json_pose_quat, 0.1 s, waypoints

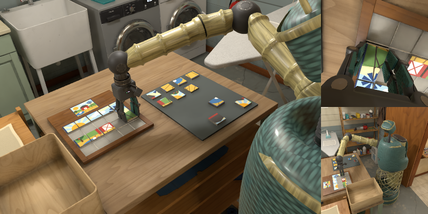R 771 36 38, 0 0 -100, 4 100 0, 50. Base. Camera -112 534 794, 64 -48 -59, -65 -76 -8
{"arm": {"position": [0.771, 0.036, 0.038], "rotation": [0.001, 0.020, 1.000, -0.002], "gripper": 0.050}, "base": [0.000, 0.000, 0.000]}

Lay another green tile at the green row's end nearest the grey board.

{"arm": {"position": [0.771, 0.035, 0.035], "rotation": [0.000, 0.028, 1.000, -0.001], "gripper": 0.047}, "base": [0.000, 0.000, -0.001]}
